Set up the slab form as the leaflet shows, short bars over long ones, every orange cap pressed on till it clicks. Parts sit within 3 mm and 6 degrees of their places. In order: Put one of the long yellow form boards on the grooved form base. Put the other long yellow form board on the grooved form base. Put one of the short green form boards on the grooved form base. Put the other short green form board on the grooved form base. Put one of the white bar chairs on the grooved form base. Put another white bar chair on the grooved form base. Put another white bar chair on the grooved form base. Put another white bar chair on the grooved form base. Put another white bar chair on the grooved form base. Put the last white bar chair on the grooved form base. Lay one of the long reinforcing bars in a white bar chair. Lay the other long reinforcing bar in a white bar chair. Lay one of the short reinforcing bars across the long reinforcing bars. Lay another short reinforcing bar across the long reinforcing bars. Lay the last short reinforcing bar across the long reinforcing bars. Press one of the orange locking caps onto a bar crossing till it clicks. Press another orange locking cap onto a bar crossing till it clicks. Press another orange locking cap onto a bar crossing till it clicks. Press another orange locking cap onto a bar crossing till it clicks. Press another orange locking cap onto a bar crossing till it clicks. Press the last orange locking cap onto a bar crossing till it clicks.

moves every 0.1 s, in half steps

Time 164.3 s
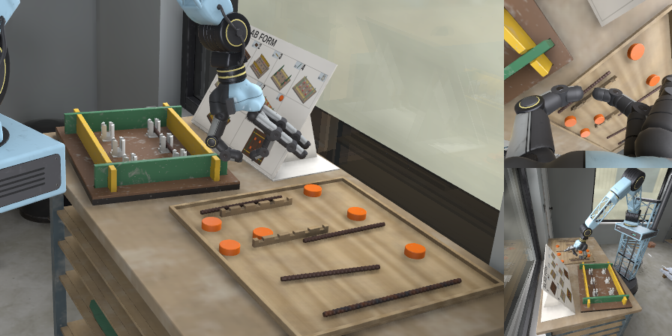C523 R511666656523597494595477480014t500480658i530624657m500517660r470625657e428509626

R577504417501522506500
R577506417502522504500
R575504416502524504500
R575504416502524504500
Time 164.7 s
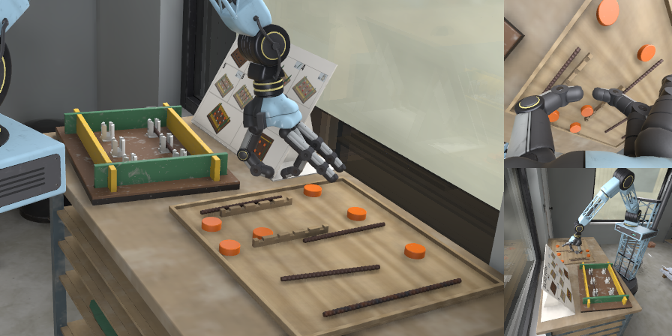C523 R527667637518598492591481463014t500480658i530624657m500517660r470625657e444510620

R575506416502524504500
R575506416502522504500
R574506418502522504500
R574504418502524504500
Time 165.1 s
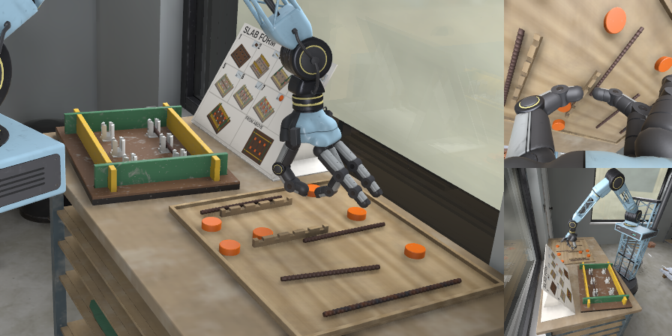C523 R543668619513599491584484447014t500480658i530624657m500517660r470625657e459512612

R573506415503524502500
R575504416503522502500e560522464
R573506415503522502500
R573506415503524502500
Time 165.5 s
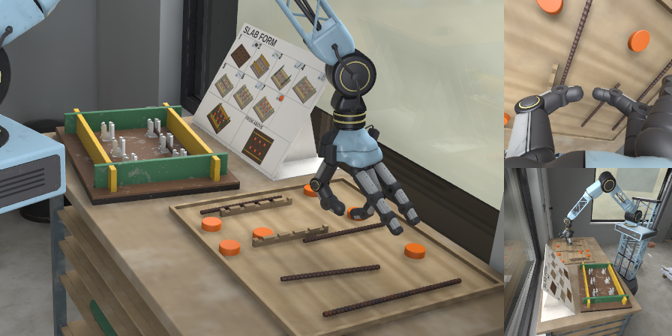C523 R559670601509599491573488433014t500480658i530624657m500517660r470625657e473517604

R576504414503524502500
R575504416505524503500
R574504418505524503500
R572506416504522501500
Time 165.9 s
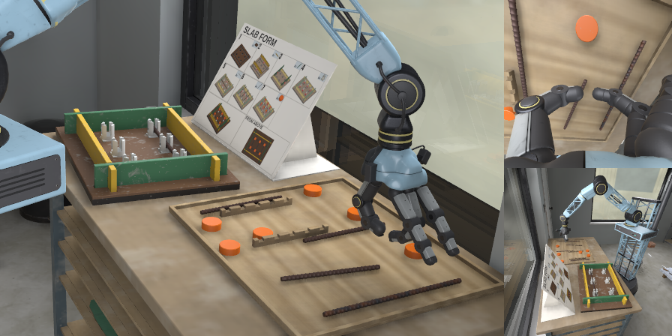C523 R575671583504600493560492420014t500480658i530624657m500517660r470625657e487524594

R569506421504522501500
R561504428504520501500
R547502445503514500500
R530502465500510500500
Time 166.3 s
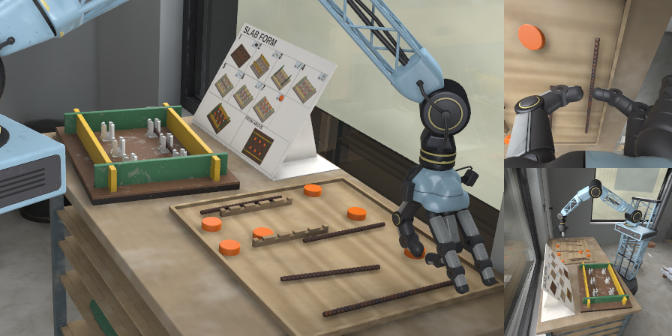C523 R589672568502600496548495413014t500480658i530624657m500517660r470625657e497530584

R514500483
hold
R500500497501500498500
hold
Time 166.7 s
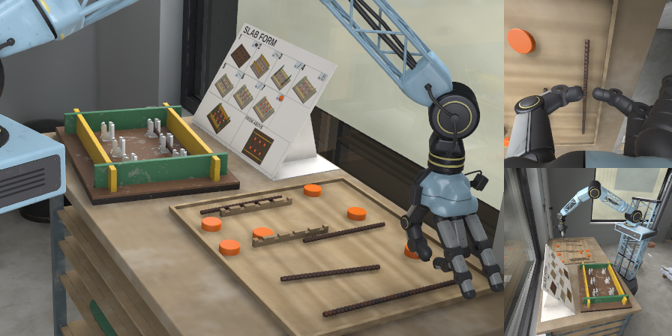C523 R590672566502600496546495411014t500480658i530624657m500517660r470625657e498532583

R500500500
hold
hold
hold
R487510493t500498500m500503500
